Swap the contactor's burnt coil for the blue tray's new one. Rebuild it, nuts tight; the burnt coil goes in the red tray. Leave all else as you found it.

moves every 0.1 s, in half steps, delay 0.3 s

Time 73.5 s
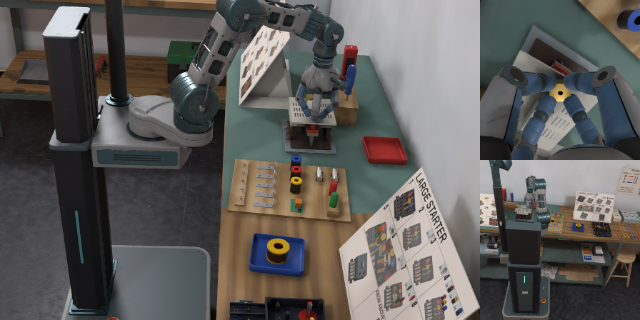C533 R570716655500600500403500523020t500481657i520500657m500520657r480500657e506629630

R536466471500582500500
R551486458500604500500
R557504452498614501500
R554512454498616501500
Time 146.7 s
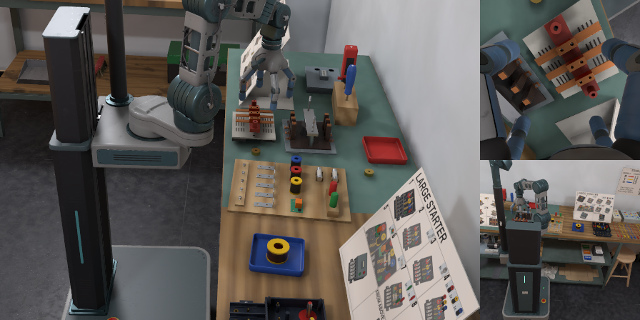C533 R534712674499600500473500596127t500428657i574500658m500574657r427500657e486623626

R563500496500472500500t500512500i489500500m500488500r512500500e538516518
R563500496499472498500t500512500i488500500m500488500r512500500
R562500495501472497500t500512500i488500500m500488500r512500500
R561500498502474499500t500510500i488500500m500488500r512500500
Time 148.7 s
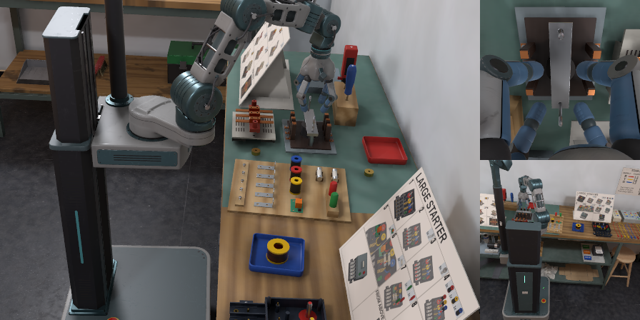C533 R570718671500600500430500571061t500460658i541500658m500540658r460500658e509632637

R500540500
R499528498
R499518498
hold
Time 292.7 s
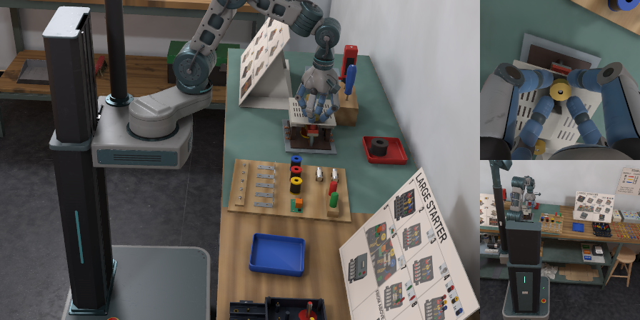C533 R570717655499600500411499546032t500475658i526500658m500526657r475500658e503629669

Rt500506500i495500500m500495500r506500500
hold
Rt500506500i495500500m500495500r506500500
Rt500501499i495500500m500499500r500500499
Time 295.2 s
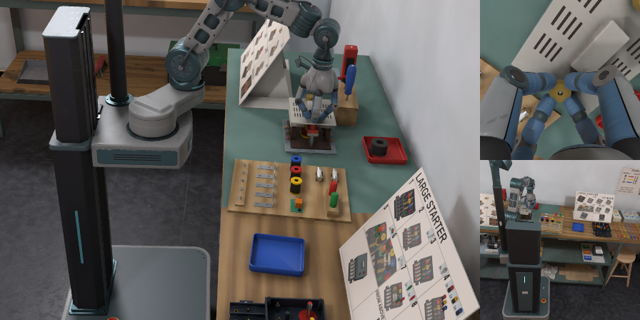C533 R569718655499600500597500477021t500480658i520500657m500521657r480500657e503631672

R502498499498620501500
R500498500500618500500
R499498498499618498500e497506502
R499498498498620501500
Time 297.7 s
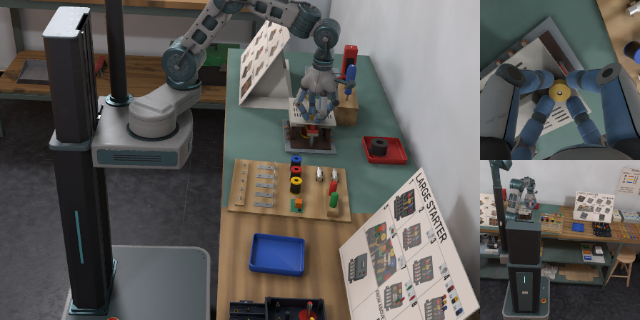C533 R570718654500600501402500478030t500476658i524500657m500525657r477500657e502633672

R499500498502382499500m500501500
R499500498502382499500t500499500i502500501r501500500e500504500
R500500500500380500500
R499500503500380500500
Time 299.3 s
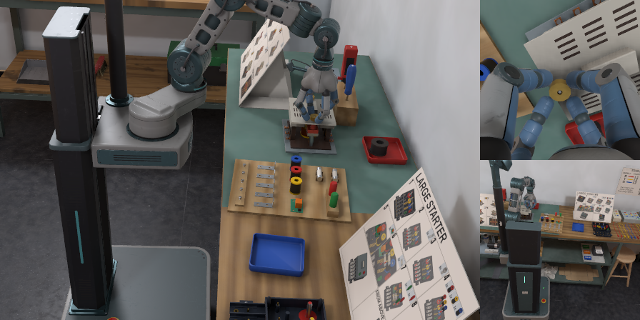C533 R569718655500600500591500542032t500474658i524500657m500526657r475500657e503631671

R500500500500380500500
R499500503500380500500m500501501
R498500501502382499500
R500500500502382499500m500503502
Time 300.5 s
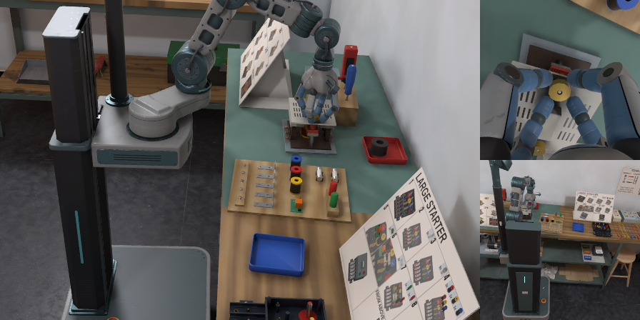C533 R569718654499600500411499546033t500474658i526500658m500526658r475500657e503629669

hold
Rt500506500i495500500m500495500r505500500
Rt500506500i495500500m500495500r506500500
Rt500502499i498500499m500498499r502500499
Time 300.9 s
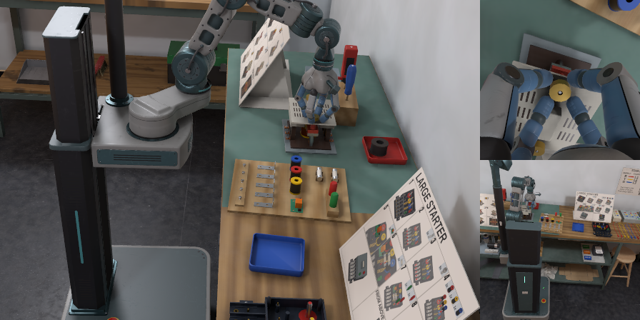C533 R570718654499600500411499546030t500475658i525500658m500525658r476500657e503629669

Rt500506497i492500496m500491496r509500496
Rt500511494i485500492m500485492r516500492
Rt500513493i482500491m500481490r519500490
R499498498500506500500
R499498498500532500500
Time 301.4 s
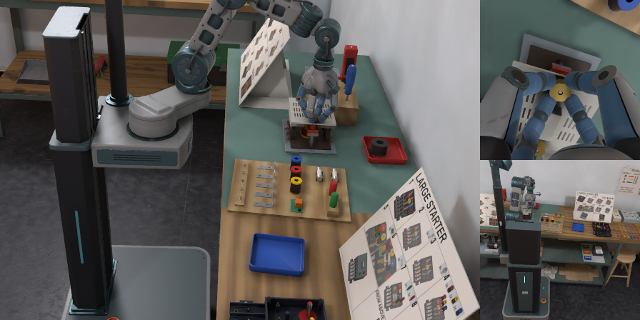C533 R570718654499600500411499546022t500480658i521500658m500521658r479500658e503629669

R500498500500562500500i483500491
R500498500498592501500
R498498501498610501500
R498498501497618499500
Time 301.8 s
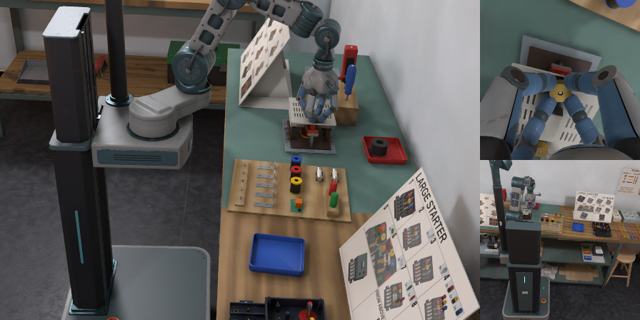C533 R570718654499600501416499554020t500481657i520500657m500520657r480500658e503629669

R500498500497618499500
R500498500498618501500
R500498500500620500500e499508506
R500498500500620500500
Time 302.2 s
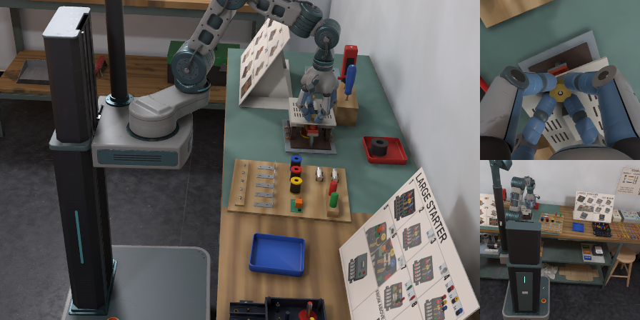C533 R570718654500600500475500597020t500481657i520500657m500520657r481500658e503629670

R500498500498618501500
R500498500498618501500
R500498500500620500500
R500498500500620500500
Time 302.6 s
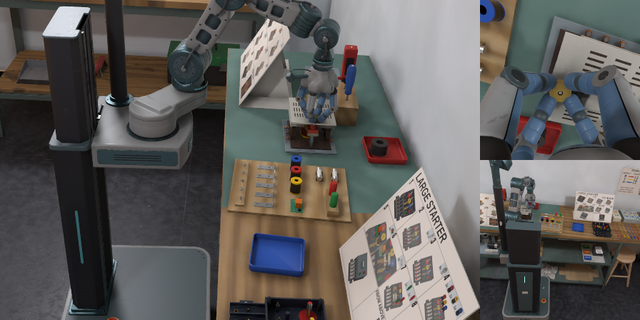C533 R569718654500600500558500582020t500481657i520500657m500520657r481500658e503631671

R500498500498618501500
R500498500498618501500
R502498499500618500500e499508503
R502498499500620500500
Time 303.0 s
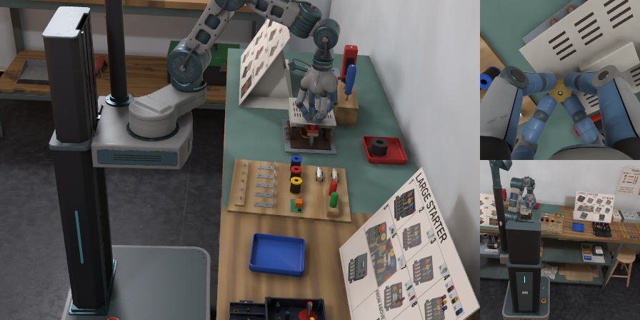C533 R569718654500600500600500509020t500481657i520500657m500520657r481500658e503631671

R500498500500620500500
R502498499500620500500
R502498499498618501500
R500498500498618501500
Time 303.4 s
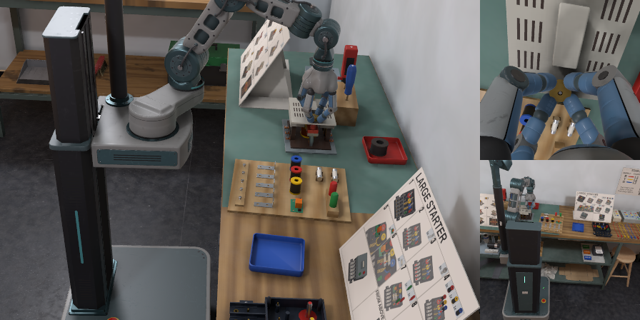C533 R569718655500600500572500430020t500481657i520500657m500520657r481500658e503632672

R499498498500620500500
R499498498500620500500
R499498498498618501500e498508504
R499498498498618501500
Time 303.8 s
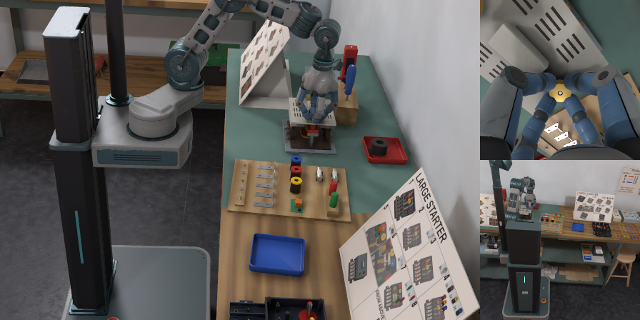C533 R570718655499600500494500400020t500481657i520500657m500520657r480500658e503632672

R499498498498616501500
R499498498500604500500
R499498498500584500500
R499498498500548500500
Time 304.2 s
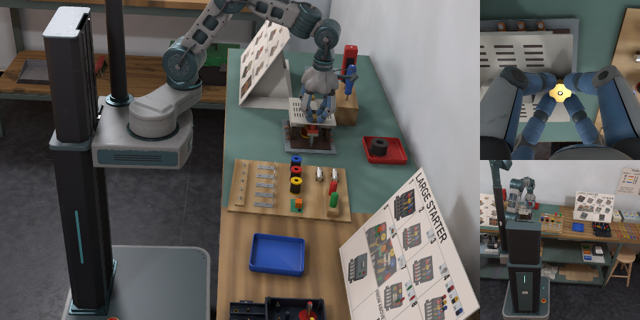C533 R570718655500600500420500440020t500481657i520500657m500520657r481500658e503633672

R499498498498518501500
hold
hold
hold
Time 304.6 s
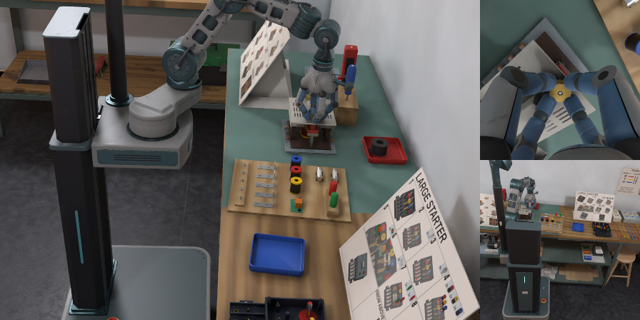C533 R570718654500600501400500495020t500481657i520500657m500520657r480500658e503633672

hold
hold
hold
R499498498500496500500t500510495i486500493m500486493r515500492
R499498498500492500500t500504499i495500498m500494498r506500498
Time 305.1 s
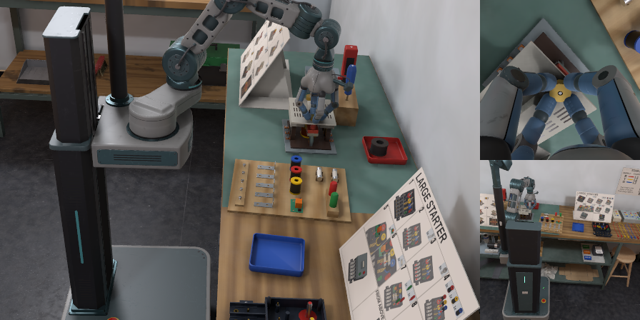C533 R570718654499600500400499496020t500481657i520500657m500520657r480500658e503633672

R499498498500492500500t500499500i501500500m500501500r499500500
R499498498500488500500t500497500i503500500m500503500r497500500
R500500500500470500500t500496500i504500500m500504500r496500500
R498500501502446499500i504500500
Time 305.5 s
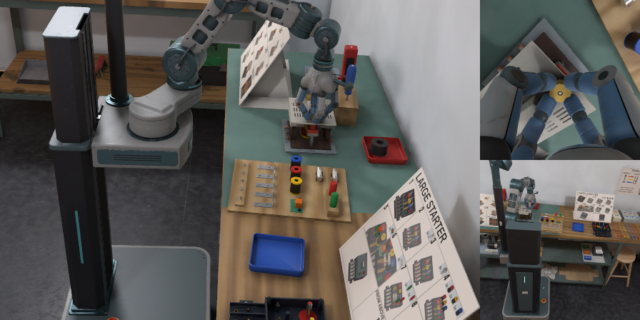C533 R570718654499600500400499494021t500480658i520500657m500520657r480500658e503633672

R498500501502418499500t500498500i502500500r497500500
R500500500502396499500
R500500500500386500500e499502503
R500500500500384500500t500499500
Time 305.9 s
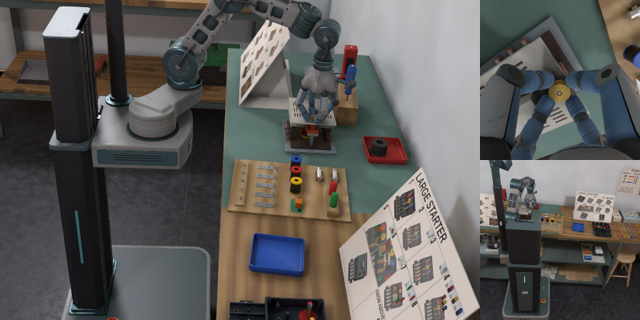C533 R570718654500600500404500472029t500476658i524500657m500524658r477500658e503633672

R498500501502382499500
R502500499502382499500
R500502500500384500500i501500500
R499500503500384500500t500498500
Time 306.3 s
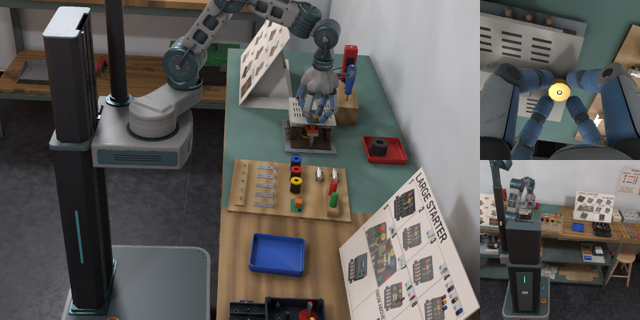C533 R569718654500600500452500412031t500475658i525500657m500525658r475500658e503633672

R498500501500382500500e501504502
R500502500502382499500t500497500
R500500500502384499500t500499500
R502498499500384500500
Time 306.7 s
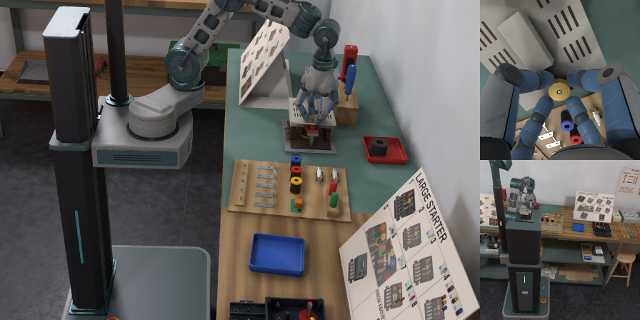C533 R570718654500600500534500406030t500476657i525500657m500525658r475500658e503632672

R500500500500384500500t500501500
R499500503500384500500
R498500501500382500500i502500501
R500502500500382500500i503500502e503500501
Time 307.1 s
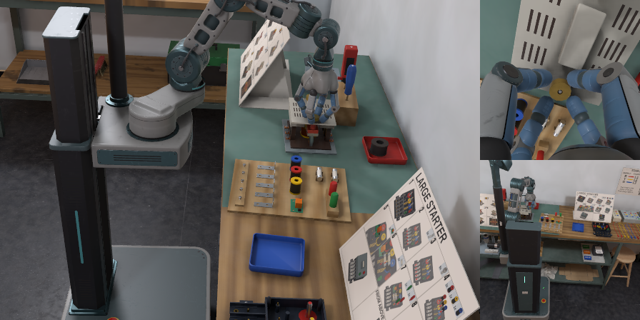C533 R570718654500600500593500464032t500474657i525500657m500525658r474500658e503632671

R500502500500384500500i503500502
R500500500500384500500i501500501
R500498500502384499500
R500500500502384499500i499500499
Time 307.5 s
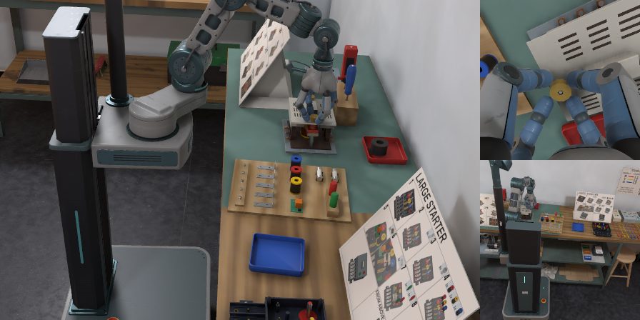C533 R570718654500600500589500546032t500474657i525500657m500525658r474500658e503631671

R500500500500382500500m500501500e501502502
R499500503500384500500
R499500503500400500500m500503501
R500500500500420500500m500504501
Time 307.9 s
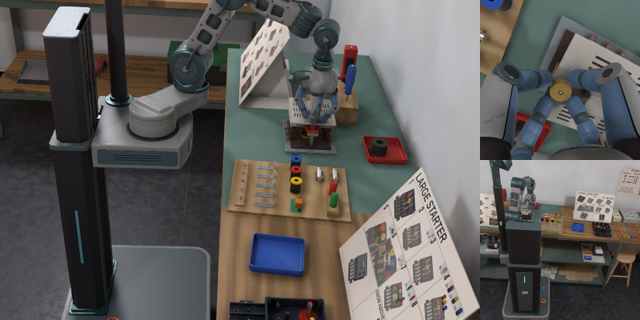C533 R570718654500600501524499597030t500474657i526500658m500524657r474500658e503630670

R500500500500452500500
Rm500501500
Rm500499500
Rm500499500
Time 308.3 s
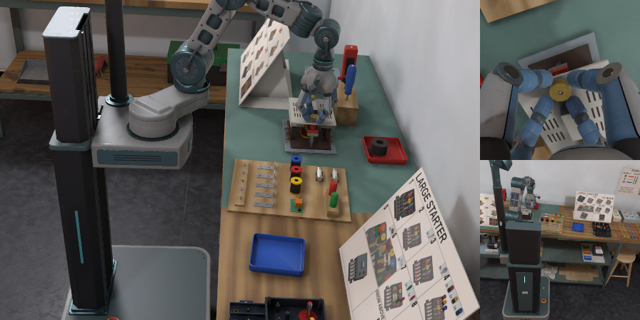C533 R570718654500600500453499588032t500474657i525500657m500525657r474500658e503630670

hold
Rt500504500i496500500m500495500r506500499
hold
Rt500504500i496500500m500495500r506500500
Rt500505500i501500500m500499500r499500500
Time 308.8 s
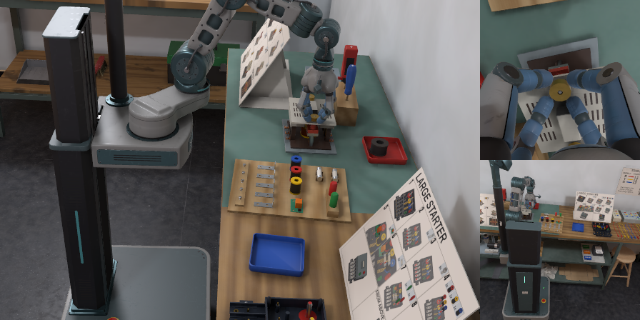C533 R570718654500600500447500585032t500475657i525500657m500525657r475500658e503630670

Rt500502499i496500498m500495498r504500498
Rt500506496i488500494m500488494r512500494
Rt500510494i482500491m500481490r518500490
Rt500511495i482500492r518500491
R499500498500516500500i483500492
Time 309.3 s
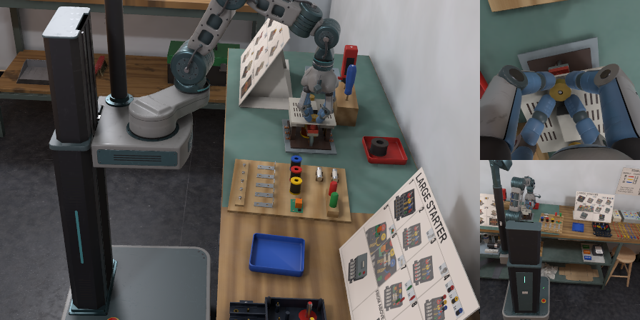C533 R570718654500600500447500585024t500479657i522500657m500522658r478500657e503630670

R499500498500546500500
R500500500500578500500
R500500500498600501500
R500500500498612501500
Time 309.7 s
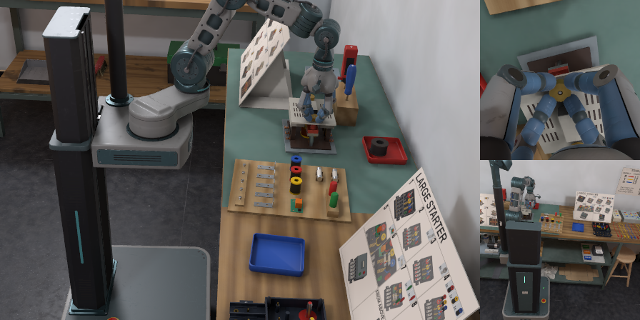C533 R570718654500600500454499589021t500480656i520500656m500520657r480500657e503630670

R500500500498616501500
R500498500500618500500
R500500500500618500500e499508506
R500500500498616501500
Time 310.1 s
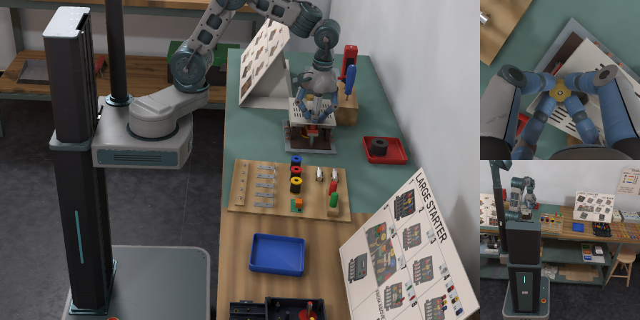C533 R570718654500600500525500597021t500480656i520500657m500520657r480500657e503630670

R500500500498616501500
R500500500500616500500
R500498500500618500500
R500500500498618501500
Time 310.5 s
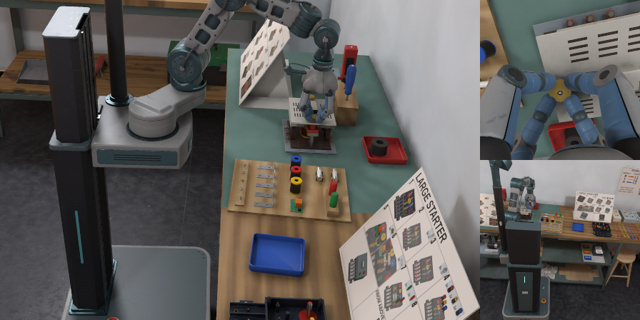C533 R570718654500600500589500545021t500480656i520500657m500520657r480500657e503631671

R500500500498616501500
R500500500500616500500
R500500500500616500500e498510504
R500498500498618501500
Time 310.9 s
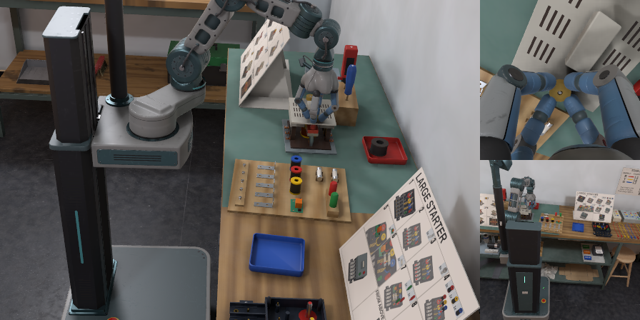C533 R569718654499600500593500462021t500480656i520500656m500520657r480500657e503631671

R500498500498618501500
R500500500500616500500
R499500498500616500500
R500500500498618501500
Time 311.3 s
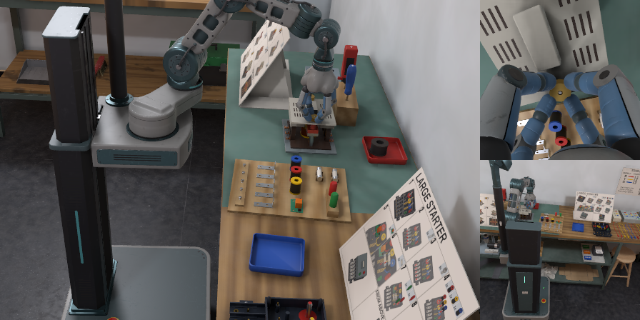C533 R569718655499600500533500406021t500480656i520500657m500520657r480500657e503633672

R500500500498618501500
R500500500498618501500t500508496i486500494m500486493r515500493
R499500498500618500500t500507497i488500495m500487494r513500494
R499500498500610500500t500508496i486500493m500485493r515500493
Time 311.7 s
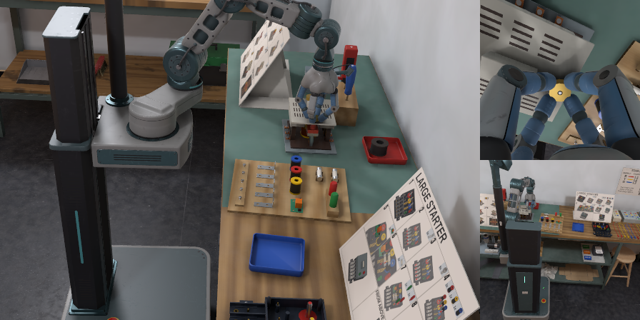C533 R570718655499600500451500413022t500480657i520500657m500520657r480500657e503633672

R500500500498594501500t500510495i484500492m500483492r517500491e498508504
R500500500498566501500i484500492r517500491
R500498500500532500500
R500498500500510500500
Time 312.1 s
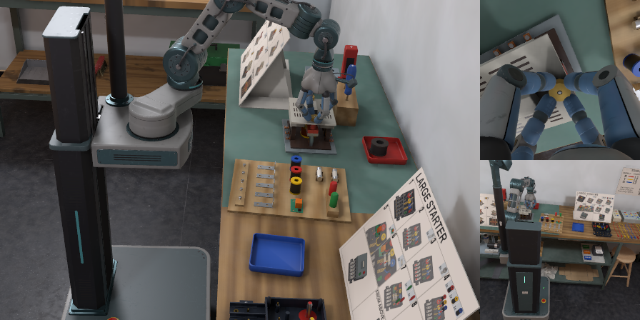C533 R569718654500600501403500475021t500480656i520500657m500519656r480500657e503633672

hold
hold
hold
hold
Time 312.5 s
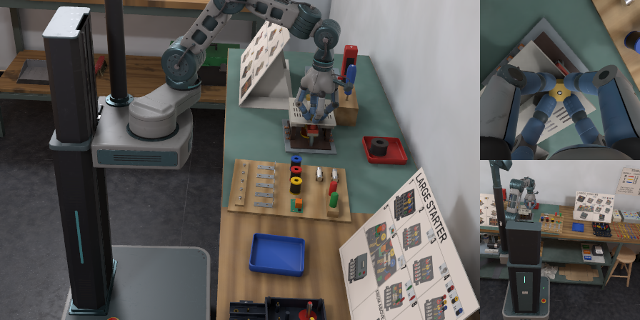C533 R569718654499600501400499495020t500480656i520500657m500519657r480500657e502634672

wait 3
Rt500505498i492500496m500492496r509500496
Rt500499500i499500500m500499500r499500500
Rt500498500i502500500m500502500r498500500
R500498500t500497500i503500500m500503500r497500500
R500498500
hold
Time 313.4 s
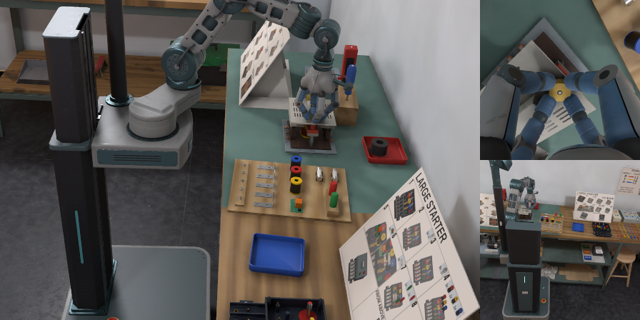C533 R569718654500600500400500495023t500478657i521500657m500521657r479500657e502634672

R500492500t500501500
R500480500t500501500
R500468500t500501500i501500500m500501500r498500500
R500464500t500498500m500502500
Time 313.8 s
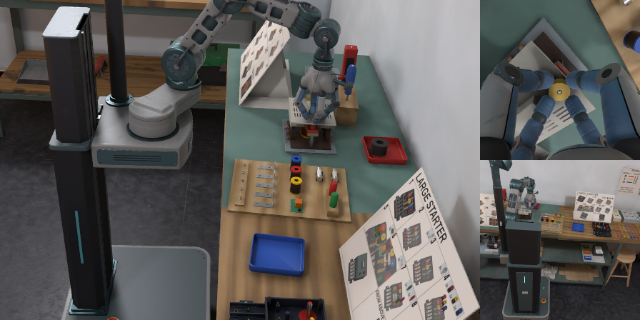C533 R569718654500600500400500496028t500476656i523500657m500523657r477500657e502634672

R500472500t500498501i502500501
Rt500498501r498500501
Rm500501501
Rt500499500i501500500
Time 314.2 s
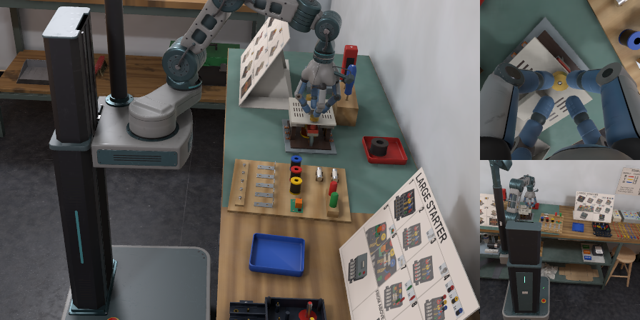C533 R569711655500600500400500496029t500476656i524500657m500524657r476500657e501632673

hold
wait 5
R500484500t500488500i512500500m500512500r488500500
R497464499500494500500t500476500i524500500m500524500r476500500
R483446497500462500500t500467500i533500500m500534500r467500500
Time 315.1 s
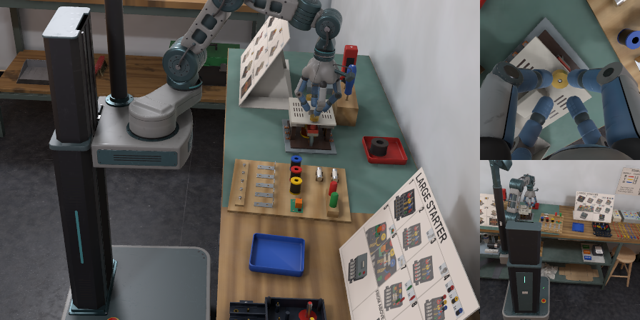C533 R569711655500600500400500496032t500474657i526500657m500526658r474500658e501632672

R466438496500426500500t500464500i537500500m500537500r463500500
R451444495502400499500t500465500i539500499m500539499r461500499
R443454495502388499500t500470500i532500500m500533499r467500499
R441460494500384500500i523500499m500523499r477500499
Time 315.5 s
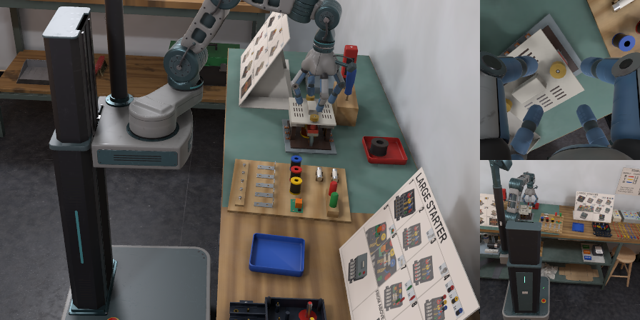C533 R567702654500600500403500478088t500445658i552500658m500552659r448500658e499631673

R439464495500386500500t500490499m500512499r488500499
R436466495501390502500
R438468494501398502500
R449474496499420503500
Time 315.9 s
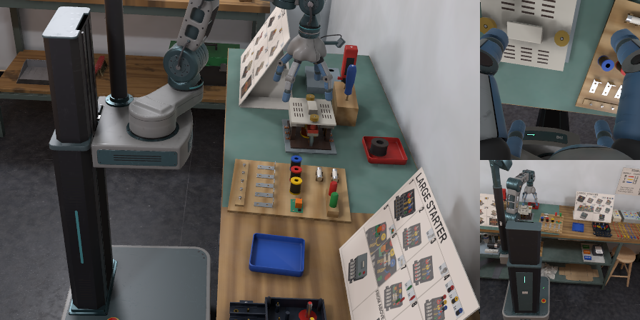C533 R555693653501600500449501414160t500409658i591500658m500591658r409500658e488626675

R462480497499448503500
R480490499501474502500
hold
hold
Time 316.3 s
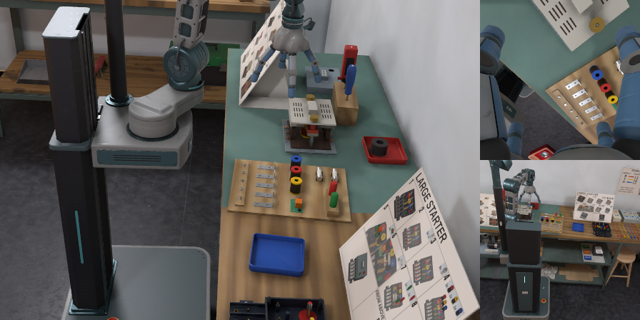C533 R544686653500600500513500401160t500407657i593500657m500594658r406500657e477623678

hold
hold
hold
hold
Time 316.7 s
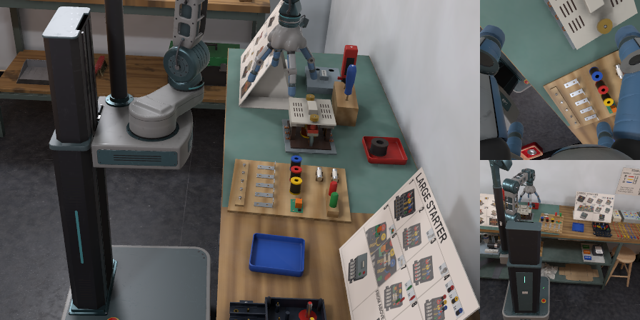C533 R542686652500600501520501402160t500407657i593500657m500594658r406500657e475623678

hold
hold
hold
hold
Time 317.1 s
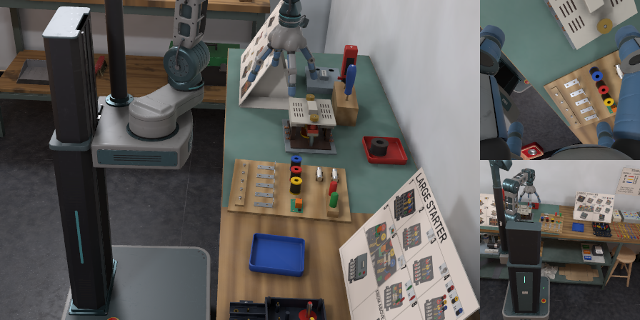C533 R542686652500600501519501402160t500407657i593500657m500594658r406500657e475623678

hold
hold
hold
hold
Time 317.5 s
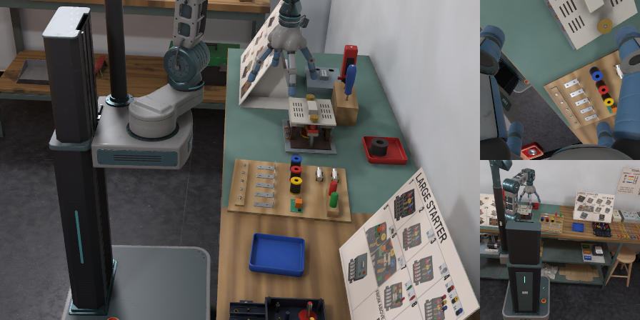C533 R542686652500600501519501402160t500407657i593500657m500594658r406500657e475623678

done
